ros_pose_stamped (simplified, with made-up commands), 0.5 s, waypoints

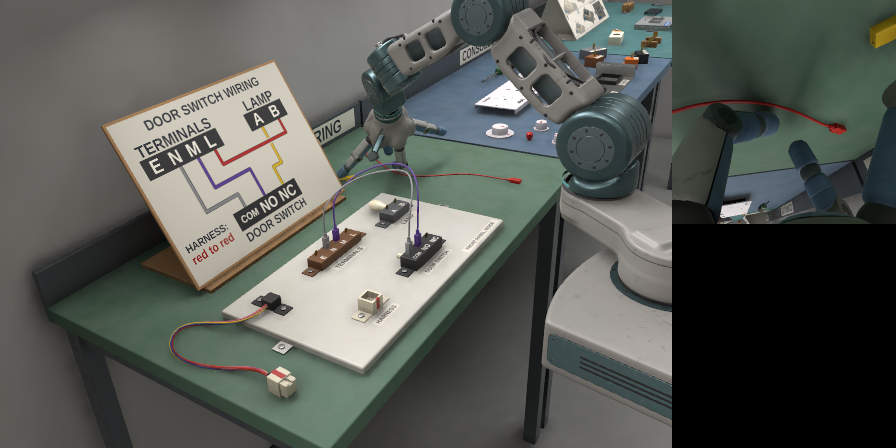R 731 -171 30, 34 -43 -84, 81 -32 50, 20, tips 0 -19 158, 124 0 138, 0 20 158, -124 0 138. Base. Camera -186 862 601, 65 -60 -47, -70 -71 -8
pose: {position: {x: 0.7309, y: -0.1712, z: 0.0305}, orientation: {x: 0.812, y: 0.508, z: 0.032, w: 0.285}}
gripper: {position: 0.0203}
thumb: {thumb_x: 0.0000, thumb_y: -0.0194, thumb_z: 0.1578}
index: {index_x: 0.1243, index_y: 0.0000, index_z: 0.1379}
middle: {middle_x: 0.0000, middle_y: 0.0199, middle_z: 0.1577}
ring: {ring_x: -0.1244, ring_y: 0.0000, ring_z: 0.1377}
base: {forward: 0.0000, left: 0.0000, turn_left: 0.000}

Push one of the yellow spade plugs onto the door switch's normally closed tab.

pose: {position: {x: 0.6673, y: -0.1783, z: 0.0305}, orientation: {x: 0.814, y: 0.508, z: 0.029, w: 0.280}}
gripper: {position: 0.0201}
thumb: {thumb_x: 0.0000, thumb_y: -0.0188, thumb_z: 0.1571}
index: {index_x: 0.1240, index_y: 0.0000, index_z: 0.1389}
middle: {middle_x: 0.0000, middle_y: 0.0197, middle_z: 0.1576}
ring: {ring_x: -0.1245, ring_y: 0.0000, ring_z: 0.1380}
